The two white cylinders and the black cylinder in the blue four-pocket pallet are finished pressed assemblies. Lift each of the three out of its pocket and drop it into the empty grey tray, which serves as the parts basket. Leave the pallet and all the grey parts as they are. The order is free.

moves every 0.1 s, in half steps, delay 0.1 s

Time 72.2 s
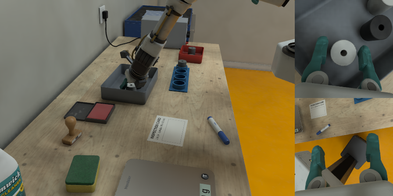C528 R595528494445582483507525597072e678451458 L488608481470580551586500551052e544501437

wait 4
L504496501
hold
hold
hold
L503482499
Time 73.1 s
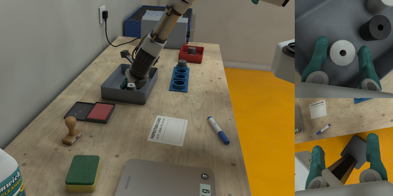C528 R595528494445582483507525597072e678451458 L488608482470580551586500551052e544501437

L503464499500500500520
L507438497
L514420493
L530412484
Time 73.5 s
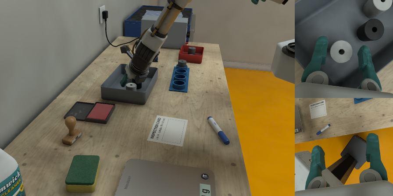C528 R595528494445582483507525597072e678451458 L488601481470580551586500551052e546496436

L545414475
L557424468
L561436466
L550452471
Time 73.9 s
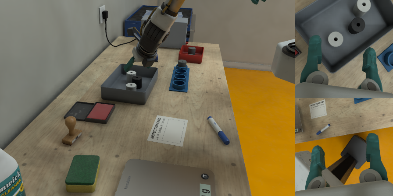C528 R595528494445582483507525597072e678451458 L496585477469580551586501551072e554479433

L535466480
L519482489
L509494497
hold
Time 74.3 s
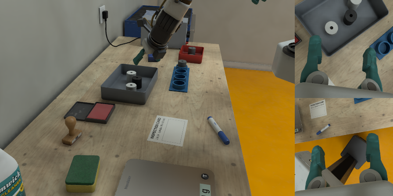C528 R595528494445582483507525597072e678451458 L503577473469580551586500551072e560471430

hold
hold
hold
hold
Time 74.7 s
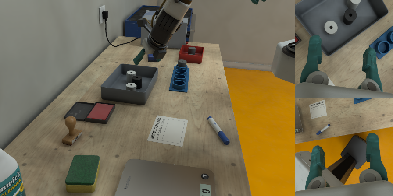C528 R595528494445582483507525597072e678451458 L503578473470580551586500551072e560471430

hold
hold
hold
hold
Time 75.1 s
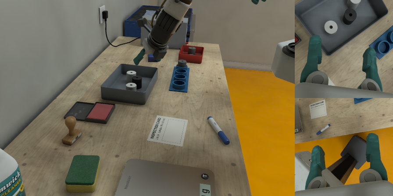C528 R595528494445582483507525597072e678451458 L503578473470580551586500551072e560471430

hold
hold
hold
hold
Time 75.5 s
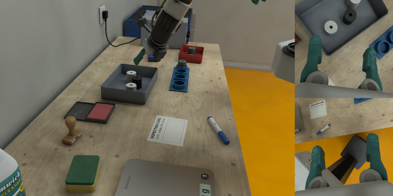C528 R595528494445582483507525597072e678451458 L503578473470581551586500551072e560471430

done
